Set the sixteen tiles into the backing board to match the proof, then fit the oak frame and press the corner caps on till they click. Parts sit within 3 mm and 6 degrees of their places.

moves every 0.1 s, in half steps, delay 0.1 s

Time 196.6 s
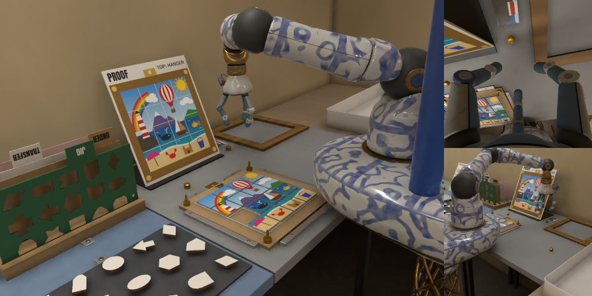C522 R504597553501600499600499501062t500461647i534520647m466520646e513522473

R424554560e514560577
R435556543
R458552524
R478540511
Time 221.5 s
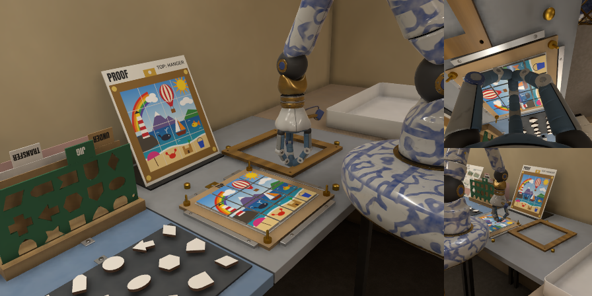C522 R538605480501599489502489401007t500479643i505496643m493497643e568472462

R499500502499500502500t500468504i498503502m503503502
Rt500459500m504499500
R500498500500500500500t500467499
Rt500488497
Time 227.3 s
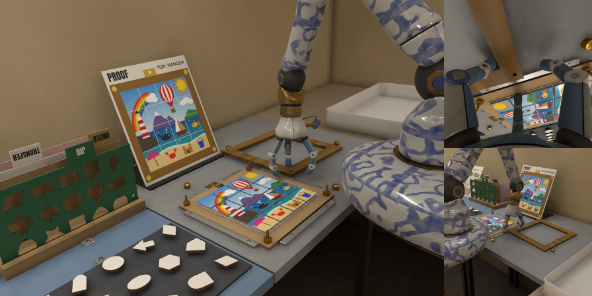C522 R540618501499599487499487401084t500450647i543525646m457525646e563482480

hold
R500502500
hold
hold
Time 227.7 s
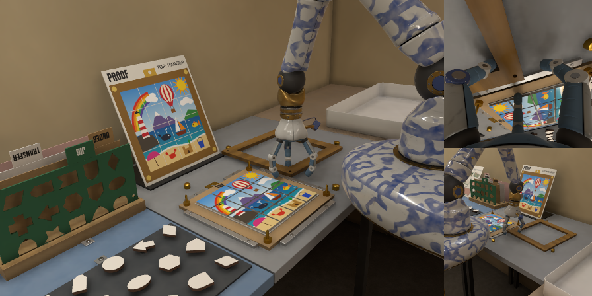C522 R539618501499599487499487401084t500450647i543525646m457525646e562483481

hold
Rt500503500i497499500m502499500
Rt500505500i496497500m504497500
Ri496497500
Rt500505500i496497500m504498500
Rt500505500i496498500m504498500
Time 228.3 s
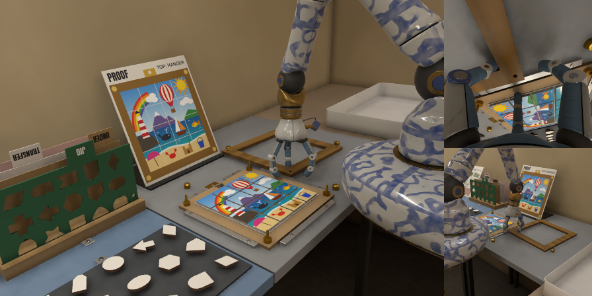C522 R539618501498599487499487401076t500454647i540523646m459523647e562483481

Rt500505500i496498500m504498500
Rt500499500i496498500m504498500
Ri496498500m504498500
Ri496498500m504498500
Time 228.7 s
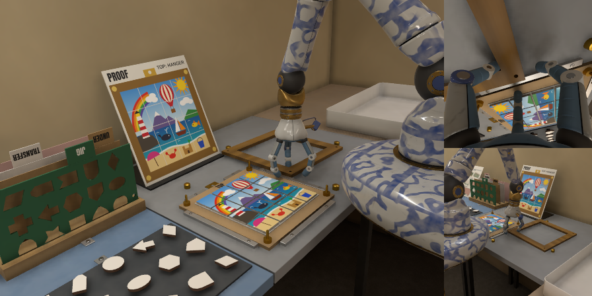C522 R539618501498599487499487401068t500457647i536521646m463521647e562483481

Ri496498500m504498500
Ri496498500m504497500
Ri496498500m504497500
Ri496498500m504497500
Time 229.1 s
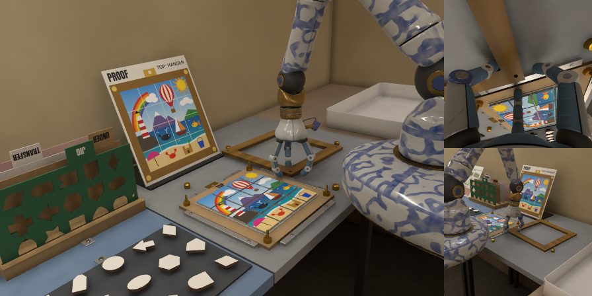C522 R539618501499599487499487401062t500455647i531518646m468518647e562483481

Ri496498500m504498500
Ri496498500m505498500
Ri496498500m504498500
Ri496498500m504498500
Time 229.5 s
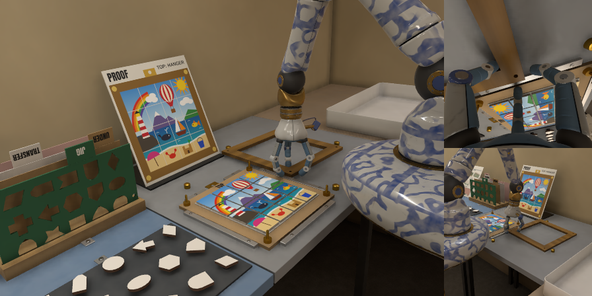C522 R539618501498599487499487401055t500455647i527516646m473516647e562483481

Ri496498500m504497500
Ri496498500m504497500
Ri496498500m504498500
Ri496497500m504498500
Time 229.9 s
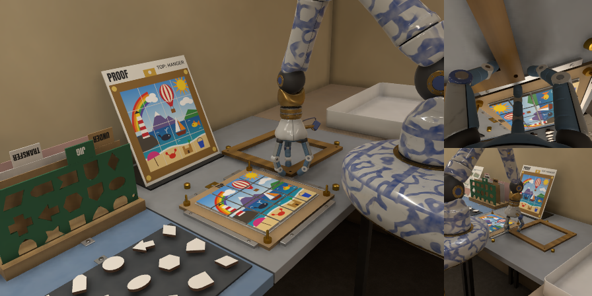C522 R539618501498599487499487401048t500455647i522513646m477513647e562483481

Ri496497500m504498500
Ri496497500m504498500
Ri496498500m504498500
Ri496498500m504498500
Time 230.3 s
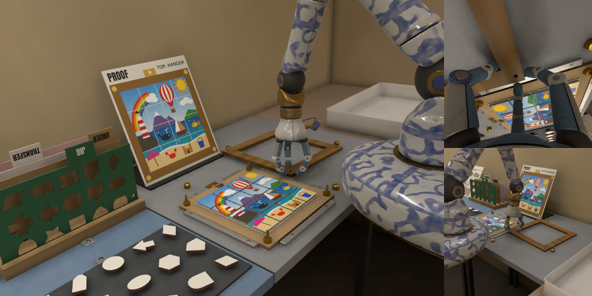C522 R539618501498599487499487401042t500455647i518510646m482511647e562483481

Ri496498500m504497500
Ri496497500m505497500
Rt500505499i495497497m505497497
Rt500509499i493496496m508496496
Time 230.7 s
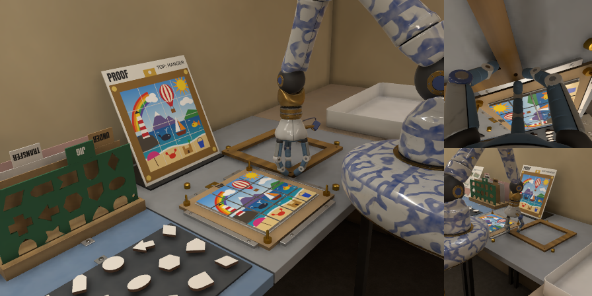C522 R539618501498599487499487401035t500455647i514508647m486508647e562483481

Rt500510499i492496496m508496496
Rt500509499i492495496m509495496
Rt500509498i490494495m510494495
Rt500510498i489494494m511494494
Rt500511497i488493493m512493493
Ri487492492m513492492
Rt500512497i486492492m514492492
Rt500513497i485491491m515491491
R502498501t500514497i484491490m516491490
R502492501t500515496i483490489m517490489
R500488500
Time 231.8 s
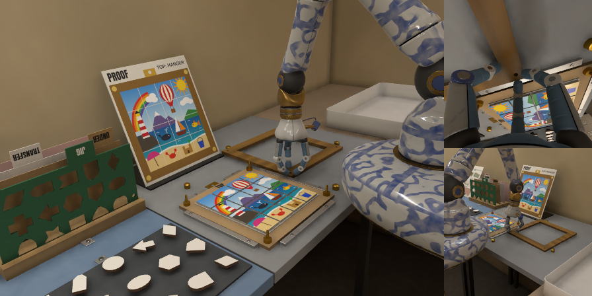C522 R540618501498599487499487401031t500460646i513508646m487508646e562483481

R500486500500500500500t500516496i481489488m519489488
R500482500t500516496i480488487m520488487
R500480500t500516496i479488486m521488486
R500480500t500512496i483492490m517491489
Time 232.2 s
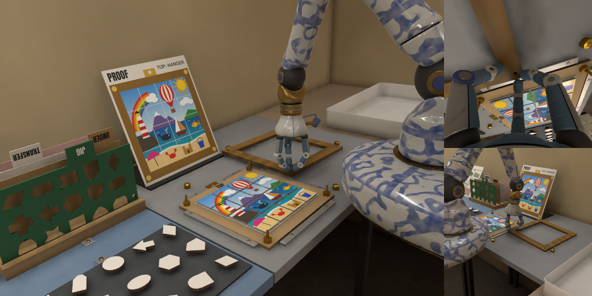C522 R540615501498599487499487401012t500470644i506502642m495502642e564481479

R500484500t500509497i481494490m518494489
R500488500t500495505i503507506m497507506
Rt500493506i501507506m499507506
Rt500494505i500506504m500506504
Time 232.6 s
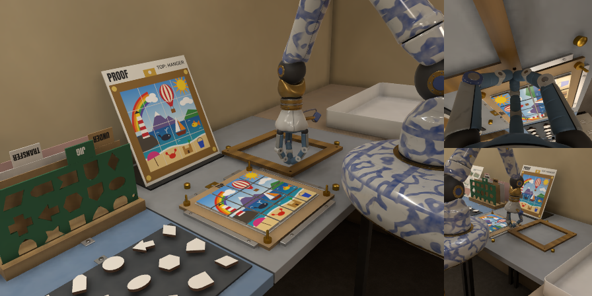C522 R540612501498599487499487401005t500481641i505497642m494497642e565479477

Rt500501501i497501501m503501501
Rt500504500i496499500m504499500
Rt500505501
hold
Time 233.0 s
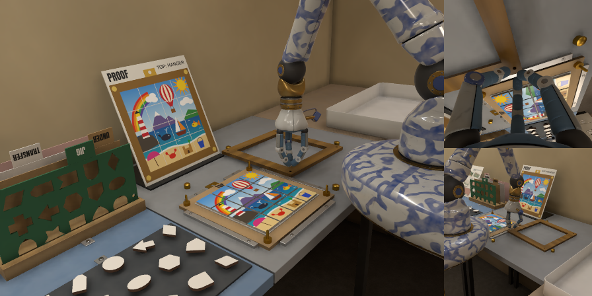C522 R540612501499599487499487401009t500477646i506503647m493503648e565479477

Rt500505500
Rt500506500
Rt500506500
Rt500506500
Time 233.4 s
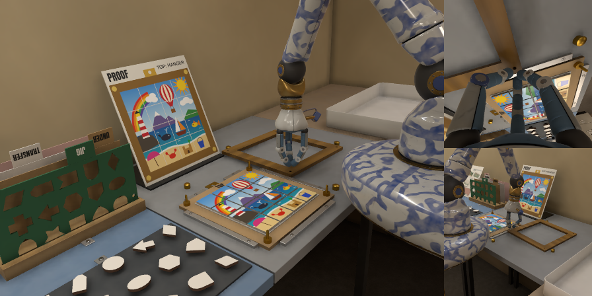C522 R540612501499599487499487401005t500483647i506502648m493503648e565479477

R503500510500502500500t500500499i508506499m493505499
R507500525503506499500t500492500i513508499m488508499
R515500549503512499500t500486500i517511499m483511499
R523500576505520498500t500483500i518511500m482511500
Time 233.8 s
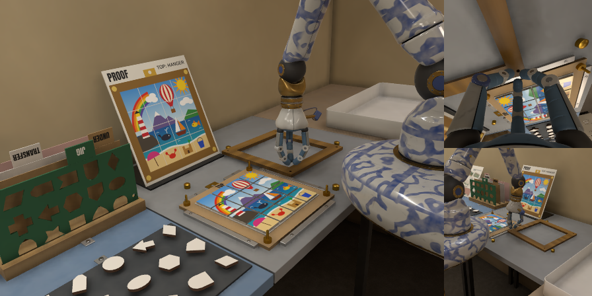C522 R541612505499599488496488401016t500482647i513507647m487507647e565479478

R528502596506526496500
R531504601508530497500
R529504600510532497500
R531506601510532497500e492528531
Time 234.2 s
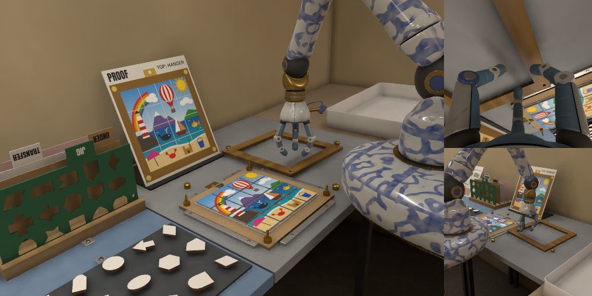C522 R547612525499600493475493403049t500468646i528516647m472516647e566483485

R530510598510530497500
R527516593510526497500
R523520576507520499500
R515526549504512500500
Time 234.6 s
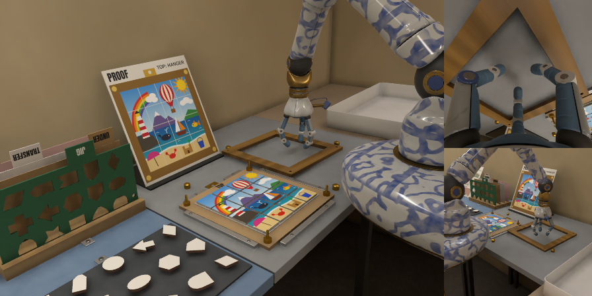C522 R553615546500600498456499410050t500467646i529517647m472516647e565490493

R506526524502506501500
R501520507502502501500
R503510503
R511504504
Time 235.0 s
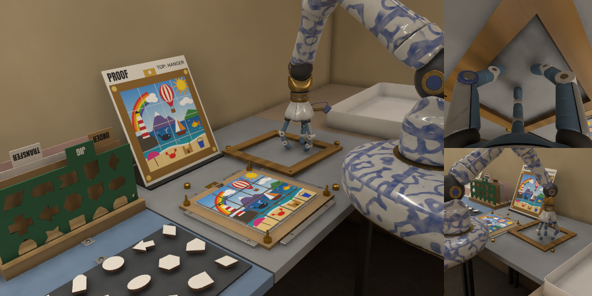C522 R554620550500600499452499412050t500467646i529517647m472516647e565495499

R515502510
R517500511
R517500511
R520498515
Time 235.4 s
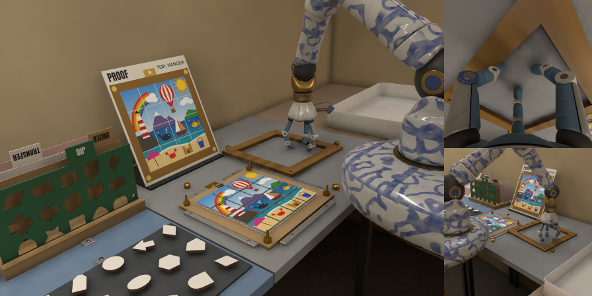C522 R558620552500600500452500412049t500468646i529517647m472516647e566496500

R524500516
R526500517
R526498517t500498501
R522498515
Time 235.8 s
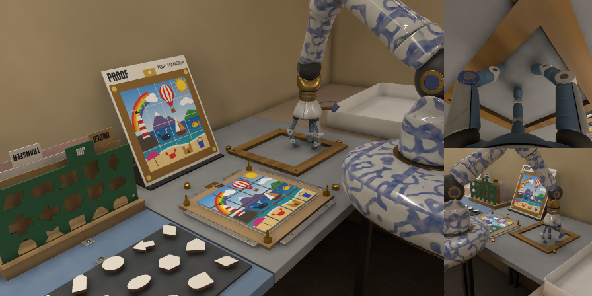C522 R563620556500600500452500412049t500468646i529517647m472516647e569496503

R518500514e502504505
R513500510
R509500506
hold
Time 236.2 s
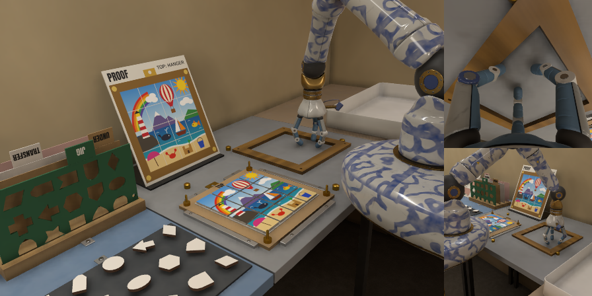C522 R566620558500600500452500412050t500467647i529517647m472516647e570497504

Rt500498500
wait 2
R496494499
R495488496t500496500i502501500m498501500
R493482495t500497500m497502500
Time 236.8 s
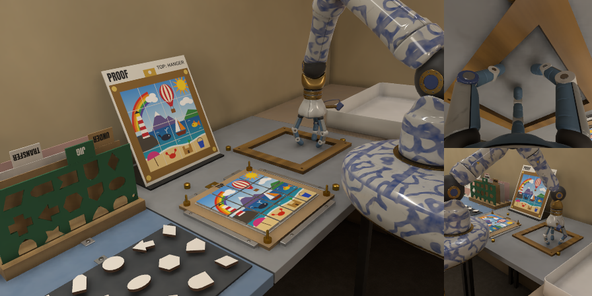C522 R566620558500600500452500412051t500466647i529517647m472516647e571497504

R494476493t500499500i502501500
R494468489500498500500t500495500i506503500m494504500
R492462477498496499500t500489500i511506500m490506500
R482468443496486500500t500487500i512507500m488506500
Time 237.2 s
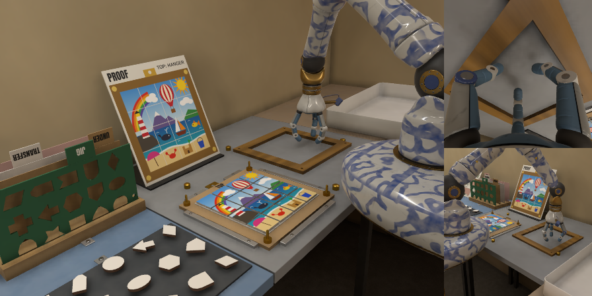C522 R565615557500600500453500412057t500463647i531518647m468519647e571493501

R471478411494476500500
R465488393492470499500
R464496391491466501500e493468452
R463500388490464503500e494472457
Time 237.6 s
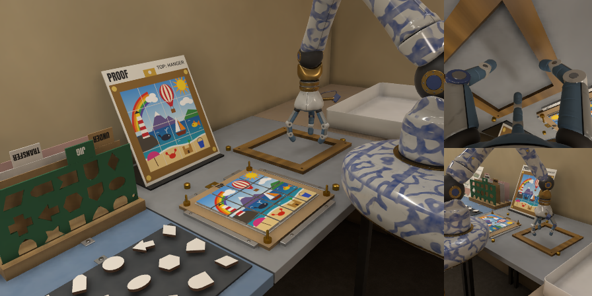C522 R559610540500600497467497406082t500451647i542524647m457524647e571485491

R464500391490466503500e497476460
R469502401490470503500
R472506413493478501500
R480508438495486502500e503494493
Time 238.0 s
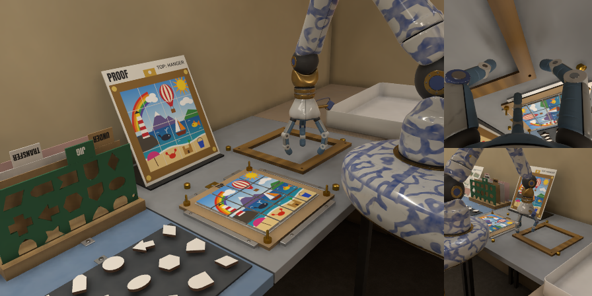C522 R552610517500600491491491401083t500450647i543525647m457524647e570479483

R489512463496492500500e502500505
R495514485
R498512495
R500508500
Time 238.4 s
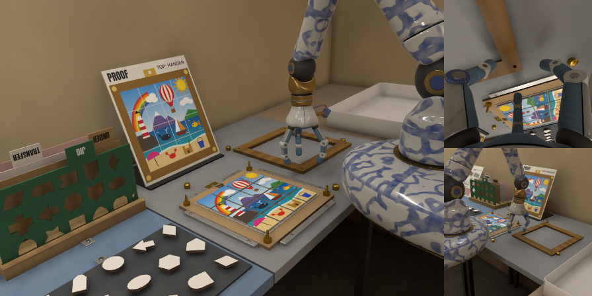C522 R549612508500599489498489401083t500450647i543525647m457524647e570479482

hold
R500502500
hold
hold
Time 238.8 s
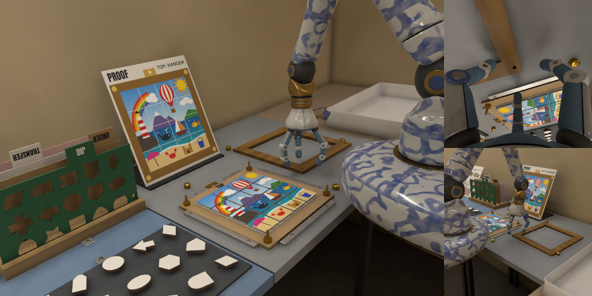C522 R548614507500599488498488401083t500450647i543525647m457524647e569480483

hold
R502512501
R504526501e502514527
R504528501
R502522501
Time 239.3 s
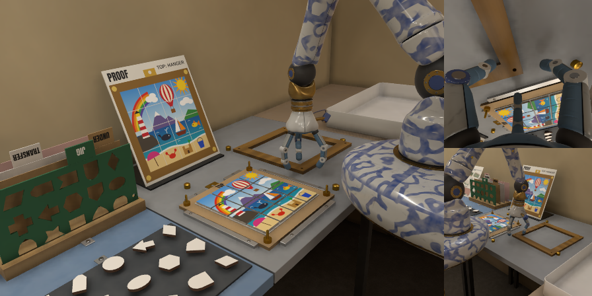C522 R549616507500599488498488401083t500450647i543525647m457524647e569481485

R501516498
R500512500
R500510500e506508513
R498510499e507508516
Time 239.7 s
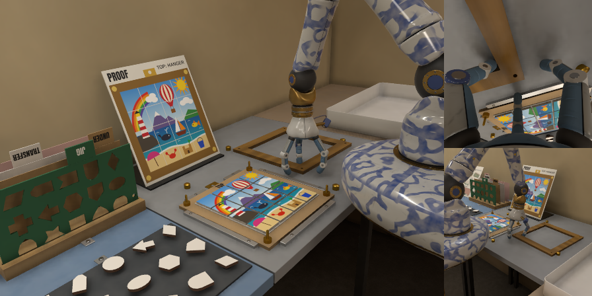C522 R549620508500599489498489401082t500452646i543525647m457524647e568483488

Rt500498501
Rt500497501
R499510497496498500500t500496501
hold
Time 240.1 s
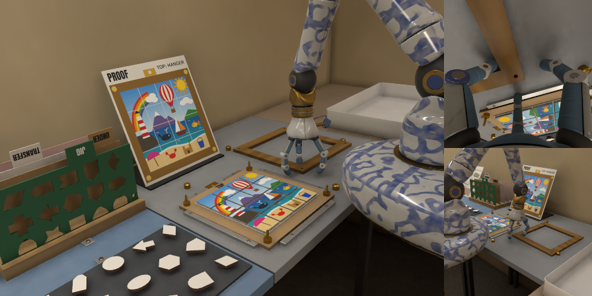C522 R549620508500600490498490401082t500452646i543525647m457524647e569483488

Rt500496501
Rt500501501i498499500m502499500
Rt500504501i496498500m504498500
Rt500505501
Ri496497500m504498500
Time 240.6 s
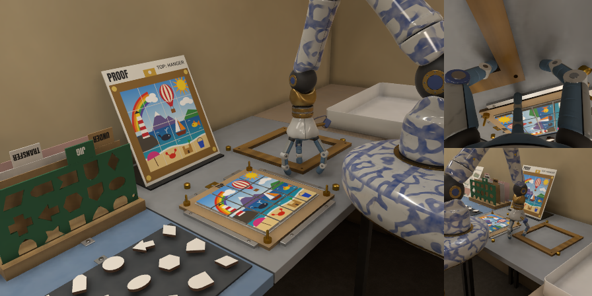C522 R549620508500600491498491400080t500453646i542524647m458524647e569483488

Rt500505501i496497500m505498500
Ri496497500m505498500
Rt500505500i495498499m505498499
Rt500505500i495498500m505497500
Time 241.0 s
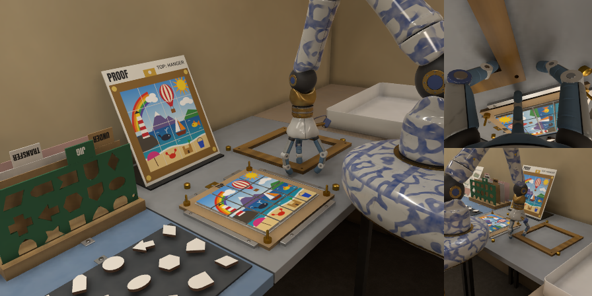C522 R549620508500600491498491400072t500454647i537521647m463521647e569483488

Ri495498500m505497500
Rt500505500i496498500m504497500
Ri496497500m505497500
Ri496497500m505497500
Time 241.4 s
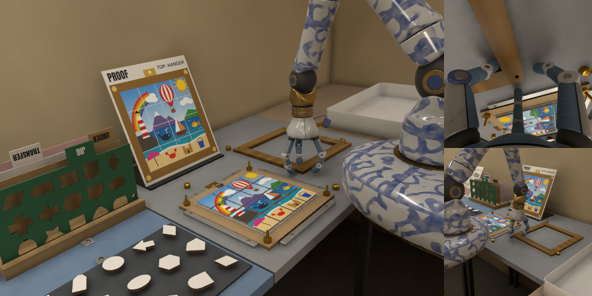C522 R549620508500600491498491400063t500455646i532519647m468518647e569483488

Ri496497500m505497500
Rt500500501i496497500m505497500
Rt500500501i496498500m505497500
Rt500501500i496498500m505497500
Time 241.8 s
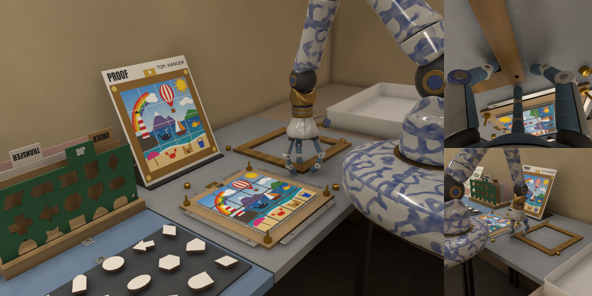C522 R549620508500600491498491400055t500455646i528516647m474515647e569483488

R500510496t500501500i496498500m505497500
Rt500501500i496498500m505497500
Ri496498500m505497500
Rt500500501i496498500m505497500
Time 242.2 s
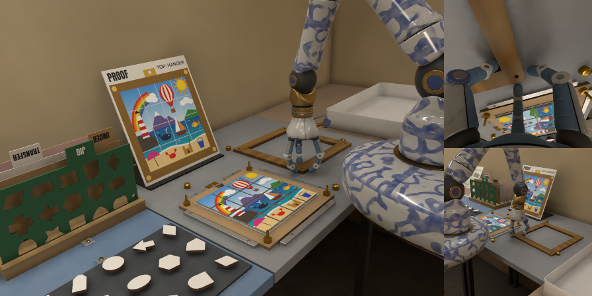C522 R549620508500600491498491400048t500454646i523513647m479512647e569483488

Ri496497500m505497500
Ri496497500m503498500
Ri496497500m500500499
Ri495498500
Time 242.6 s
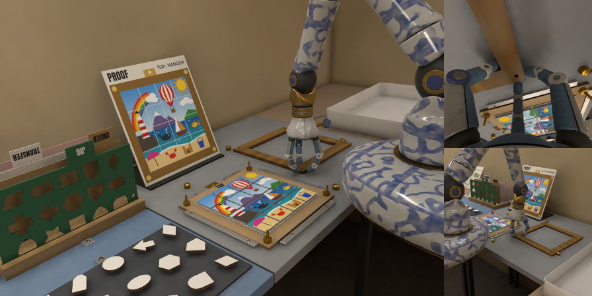C522 R549620508500600491498491400042t500453646i519511647m484509647e569483488

Rt500501500i498499499m503498499
Rt500510499i489494494m513492494
Rt500522495i477487484m526485484
Rt500534490i467481473m535480471
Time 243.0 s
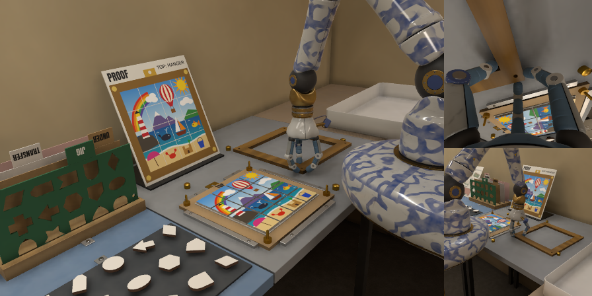C522 R549620508500600491498491400038t500454646i516509646m485508646e569483489

Rt500534489i471483476m531482473
Rt500532491i473484478m529483476
Rt500532490i472483477m529482475
Rt500533490i471483476m530482474
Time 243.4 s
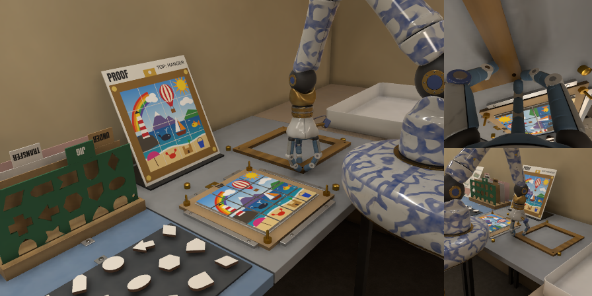C522 R549620508500599489498489401030t500456646i511507643m490506644e570483489

Rt500533489i470482475m531481473
R500508496
R500506496
R501502498
R501498498t500534489i470482474m531481472
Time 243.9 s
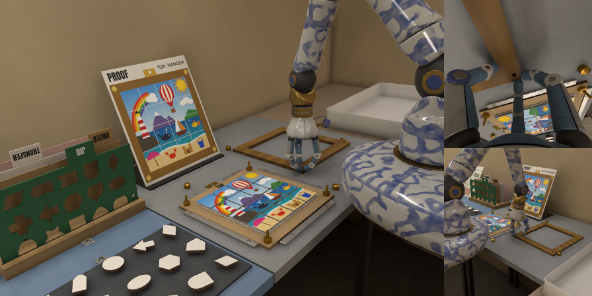C522 R549620508500599488498488401030t500456645i511507644m491507644e570483489

R501492498
R500484500
R500478500
R500478500
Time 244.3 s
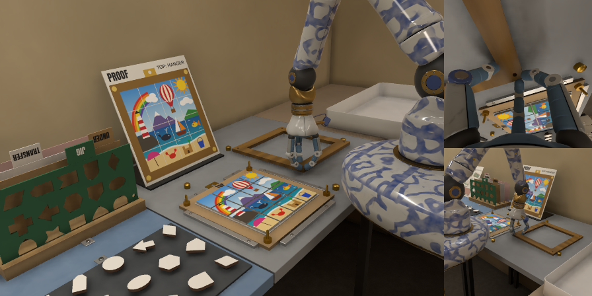C522 R549618508500599487499487401029t500457646i511508644m491508645e571483489

R500478500
R499480502
R500486500
R500492500
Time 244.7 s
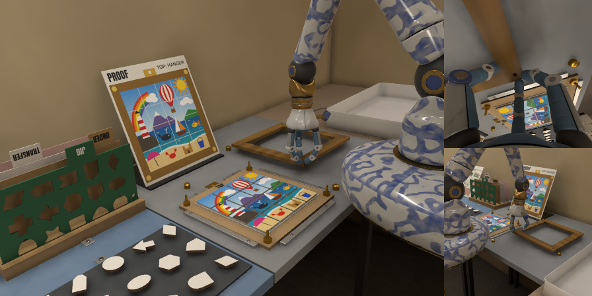C522 R549614508500599487499487401029t500457646i511508644m491508645e573480486

hold
R502498501504500500500
hold
R500498500
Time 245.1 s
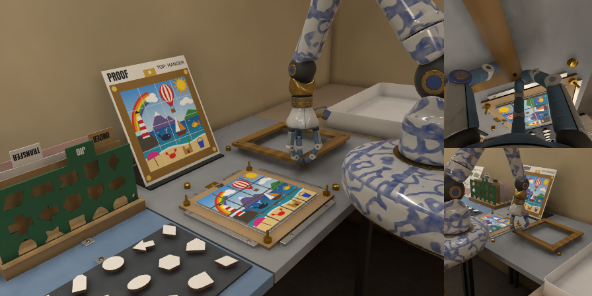C522 R549613508500599487499487401029t500457646i511508644m491508645e573479485

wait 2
R500494500
R500488500504500500500
R500480496
R496474488
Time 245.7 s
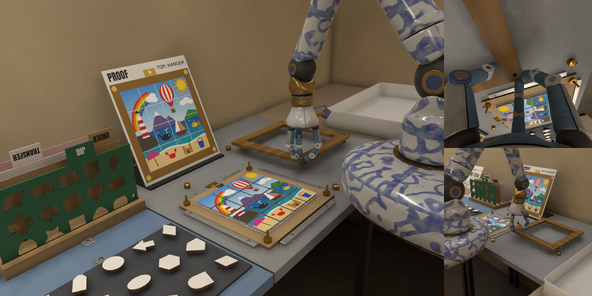C522 R549612508500599488499488401029t500457646i511508644m491508645e573478484

R489474474
R482476458
R477482445
R474488436
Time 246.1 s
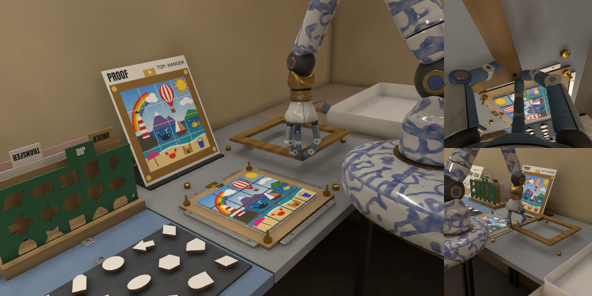C522 R547607502500599488499488401029t500457646i511508644m491508645e574475479

R474492431
R472494430504500501500
R471496428
R471498428
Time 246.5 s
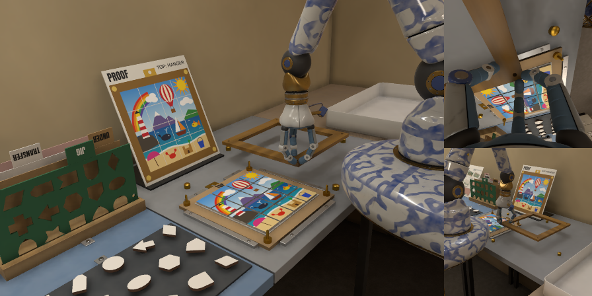C522 R541605488500599489499489401029t500457646i511508644m491508645e573472471

R473498429e483500461
R470498430502498501500e484500464
R471498428e484500465
R473498429e484500464
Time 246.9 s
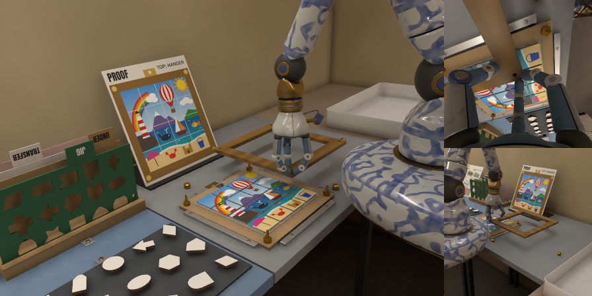C522 R534605472500599489499489401029t500458646i511508644m491508645e570472463

R473498429e486502460
R472498430e486504460
R472498430e486504460
R471498428e484506459
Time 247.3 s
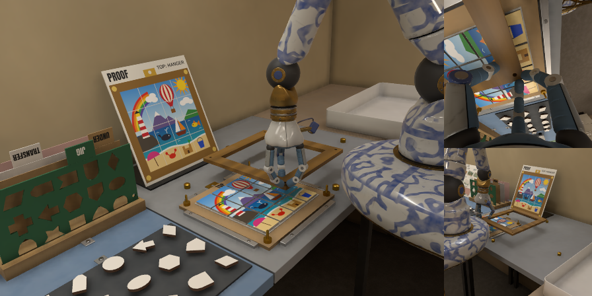C522 R528605457500599489500489401029t500458646i511508644m491508645e567472456

R471498428e484506459
R473498429e487506458
R473500429e484508459
R472500430504498501500e484510459
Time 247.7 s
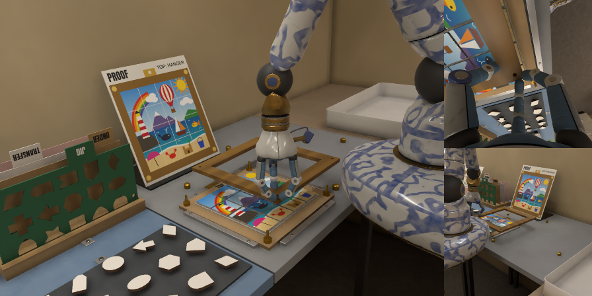C522 R521605441500599489500489401029t500458646i511508644m491508645e563473448

R474500436e488510461
R477500444e489510463
R480500453e490510470
R486504464e490510477
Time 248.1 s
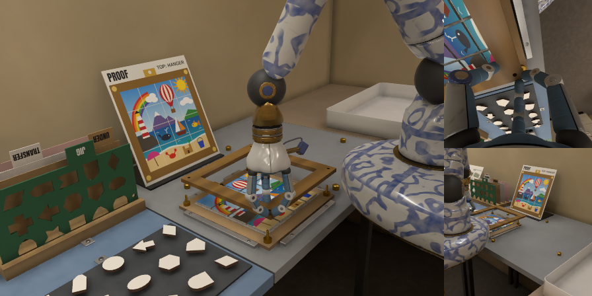C522 R516606427500600490500490400029t500458646i511508644m491508645e560475440

R493506480e491508484
R497506492e494506489
R500506500e496504494
Re498502495
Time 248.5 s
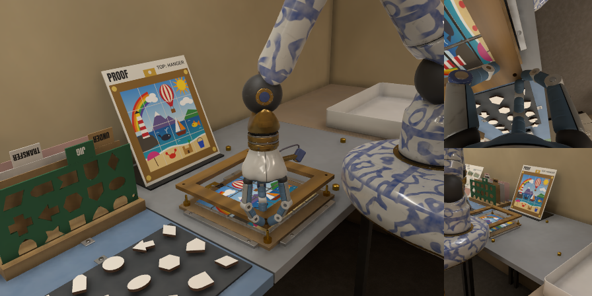C522 R513607422500599490501490401029t500458646i511508644m491508645e558477437

hold
hold
hold
R503506499
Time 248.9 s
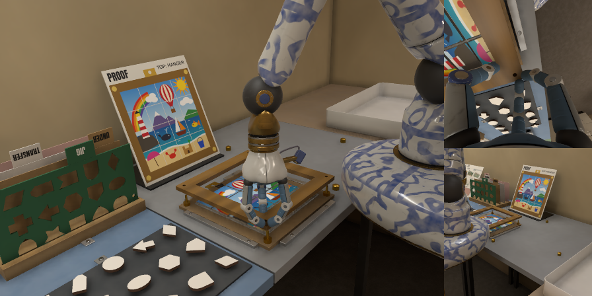C522 R513608422500599490501490401029t500458646i511508644m491508645e557477438

R503512497e493508491
R503510499e495506491
R502504501e499504493
Re499502491
